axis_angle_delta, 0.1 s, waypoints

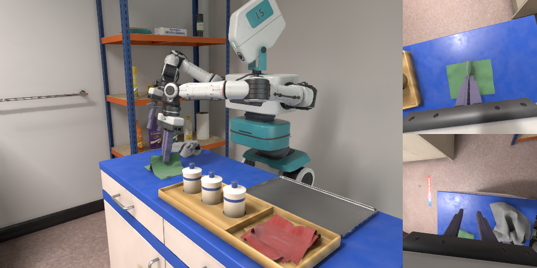R 497 -214 121, 34 -2 -94, -94 7 -34, 40. L 575 4 47, 18 -2 -98, -8 -100 1, 3. Base. Camera 1114 934 404, -59 -77 -24, -79 61 -1

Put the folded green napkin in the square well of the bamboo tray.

right position: 0.0 0.0 0.0
left position: 0.0 0.0 2.1; rotation: 0.72 -0.37 -0.59 0.6; gripper: 0.0
base: 0.1 0.0 0.0
